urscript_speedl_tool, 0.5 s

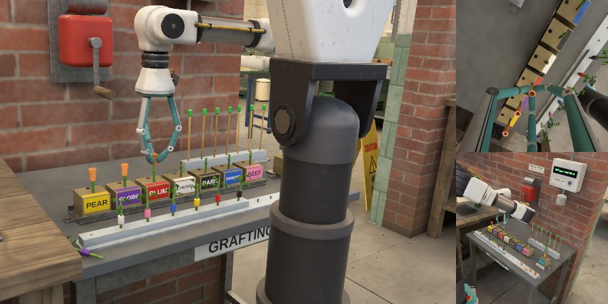R -153 286 962, 0 100 0, 60 0 -80, 7, tips 0 -9 199, 8 5 199, -10 5 199. Camera 401, 1 27 96, 100 -5 0

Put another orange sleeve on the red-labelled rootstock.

speedl(in_tool([0.000, 0.000, 0.016, 0.00, 0.00, 0.00]), a=5)
rq_move(255)
set_thumb([0.000, 0.000, 0.000])
set_index([0.000, 0.000, 0.000])
set_middle([0.000, 0.000, 0.000])
